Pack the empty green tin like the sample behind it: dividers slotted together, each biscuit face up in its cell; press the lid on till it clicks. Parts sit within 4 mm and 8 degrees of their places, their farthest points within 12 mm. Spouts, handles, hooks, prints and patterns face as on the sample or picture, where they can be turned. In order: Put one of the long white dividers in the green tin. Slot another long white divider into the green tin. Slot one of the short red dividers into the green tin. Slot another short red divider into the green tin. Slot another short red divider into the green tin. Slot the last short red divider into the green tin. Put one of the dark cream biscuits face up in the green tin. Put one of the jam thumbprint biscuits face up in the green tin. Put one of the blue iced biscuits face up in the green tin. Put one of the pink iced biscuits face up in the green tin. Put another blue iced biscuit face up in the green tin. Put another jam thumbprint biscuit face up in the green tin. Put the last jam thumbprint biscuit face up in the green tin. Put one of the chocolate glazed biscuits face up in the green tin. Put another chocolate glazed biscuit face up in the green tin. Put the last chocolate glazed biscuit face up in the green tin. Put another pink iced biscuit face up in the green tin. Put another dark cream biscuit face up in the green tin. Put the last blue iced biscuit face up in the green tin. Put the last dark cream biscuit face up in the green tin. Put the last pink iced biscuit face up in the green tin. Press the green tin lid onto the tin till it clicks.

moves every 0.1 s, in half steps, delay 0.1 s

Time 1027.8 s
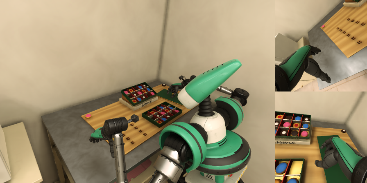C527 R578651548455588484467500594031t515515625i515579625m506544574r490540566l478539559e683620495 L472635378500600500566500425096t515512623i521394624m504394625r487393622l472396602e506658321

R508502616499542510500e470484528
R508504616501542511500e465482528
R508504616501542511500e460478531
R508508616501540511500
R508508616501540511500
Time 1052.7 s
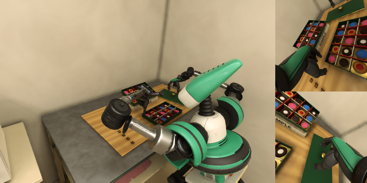C527 R586645553500600499437501578067t515507625i524588625m506590626r490540566l479539559e676615499 L515646476500600501507501400028t515483624i515423625m507457574r490459566l478461560e483590373

R527538574503504501500t500509500i500489500m500488500 L411472441500482500500e490526419
R517534548t501502500i500499500m500499500 L415478444498482501500e494526426
R507518521t501507499i500498499m500498499r500501498l500500498 L431482453498486501500e497522445
Rt500501500i500498500m500496500r500501500l500500501 L454490466498490501500
R500500500i500498500m500497500l500500501 L475494484
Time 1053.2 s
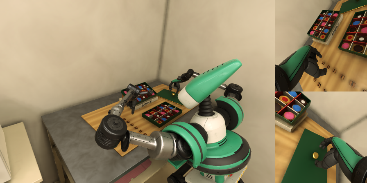C527 R590652564500600500438500579048t515517624i524579625m506580625r490541565l479539558e676616500 L497640463500600500520501402028t515483624i515423625m507457574r490459566l478461560e482596356

Rt500505500i500495500m500495500r500500499l500500499
Rt500501500i500499500m500499500r500499500l501500500 L500500500
Rt500505499i500497500m500497499r500500499l500500499
Rt500498500i500501500m500501500r500500501l500500501
Rm500501500
hold
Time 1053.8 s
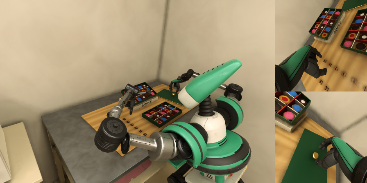C527 R590652564500600500438500579045t515518624i524577625m506577625r490540566l479539559e676616500 L495640463499600500520500402028t515483624i515423625m507457574r490459566l478461560e482596356

Rt500498500
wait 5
R499500498
hold
hold
hold
R500510496
R500522491499502498500
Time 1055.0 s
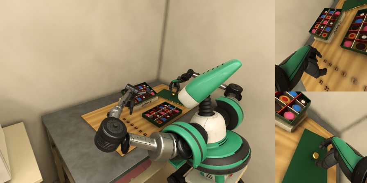C527 R590653564500600500438500579046t515516624i524577625m506578625r490540566l479539559e676616500 L495640463499600500520500402028t515483624i515423625m507457574r490459566l478461560e482596356

R502530492
R500532496
R502532499
R500528500
R500516500
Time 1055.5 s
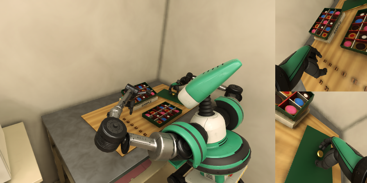C527 R590660563501600500439500579046t515516624i524577625m506578625r490540566l479539559e677618499 L495640463499600500520500402028t515483624i515423625m507457574r490459566l478461560e482596356

hold
R502500499
R502500499t500503500i500498500m500498500
Rt500509500i500492500m500492500
Rt500512500i500488500m500488500
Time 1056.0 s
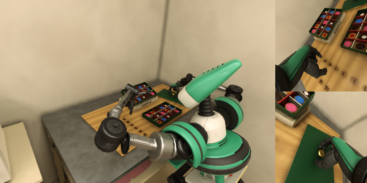C527 R590661563501600500439500579040t515519624i524574625m506575625r490540566l479539559e677618499 L495640463499600500520500402028t515483624i515423625m507457574r490459566l478461560e482596356

Rt500511500i500488500m500488500
Rt500510500i500490500m500489500
Rt500501499i500500499m500500499
Rt501507498i499499499m500499498r500500498l500500498
Rt502514495i499496498m500496497r500500497l501500497
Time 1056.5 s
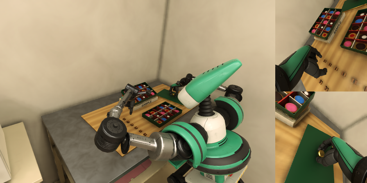C527 R590661563501600500439501579021t515529624i524565625m506566625r490540565l479539559e677618499 L495640463499600500520500402028t515483624i515423625m507457574r490459566l478461560e482596356

hold
Rt501513496i499491498m500491497r500500497l501501497
Rt500511497r500500497
Rl500500498
Rt500513497m499493498r500500497l500500498
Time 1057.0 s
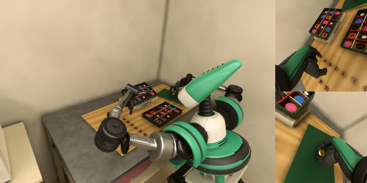C527 R590661563501600500439500579017t515531623i524563625m507564624r491540561l479540555e677618499 L495640463499600500520500402028t515483624i515423625m507457574r490459566l478461560e482596356

Rt501513496l500500498
R500488500
R500470500r499501498l500501498
R499450498
R497436495
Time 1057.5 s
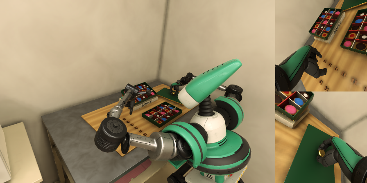C527 R590657563500600500439500579017t515531624i524563625m506563625r490541557l479541552e676617499 L495640463499600500520500402028t515483624i515423625m507457574r490459566l478461560e482596356

R491424484t501513496r500501499l500501499
R481414465e489478504
R471422447500492500500e491478500
R467442436500478500500r500501499e495482498
R467470436500466500500e497492499
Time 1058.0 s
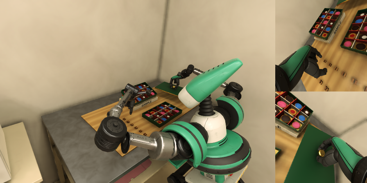C527 R585639555500600500436500577017t515531624i524563625m506563625r490542556l478542551e675613500 L495640463499600500520500402028t515483624i515423625m507457574r490459566l478461560e482595356

R469484444500460500500
R471492452500460500500
R474496453500460500500
R474500453498460501500
R474504453498462501500
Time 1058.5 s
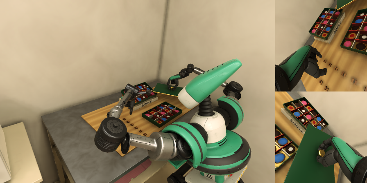C527 R577637540500600500413500549017t515531624i524563625m506563625r490542556l478542551e674612501 L495640463499600500520500402028t515483624i515423625m507457574r490459566l478461560e482596356

R474506453500462500500
R476508452500462500500
R476508452500460500500
R474510453500460500500
R474512453500460500500
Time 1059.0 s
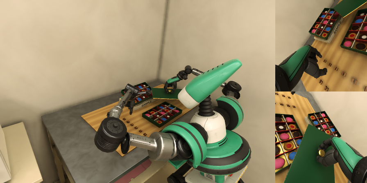C527 R572639530500600501402500520017t515531624i524563625m506563625r490542556l478542551e673612502 L495640463499600500520500402028t515483624i515423625m507457574r490459566l478461560e482596356

R475514454498462501500e483494507
R475514454498462501500e481492508
R475514454500462500500e478490510
R475518454500460500500
R476520456500460500500
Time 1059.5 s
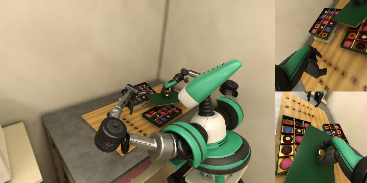C527 R564643517500600501402500482017t515531624i524563625m506563625r490542556l478542551e667611504 L495640463499600500520500402028t515483624i515423625m507457574r490459566l478461560e482596356

R477522458500462500500
R479522457500462500500
R481520465500468500500
R487518475499476498500
R492512486500486500500
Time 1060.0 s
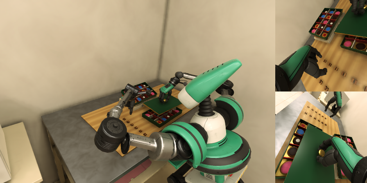C527 R559649508501600501411501454017t515531624i524563625m506563625r490542556l478542551e660611508 L495640463499600500520500402028t515483624i515423625m507457574r490459566l478461560e482596356

R499506494498494501500
R501500497
hold
Rt500513496r500501500
hold
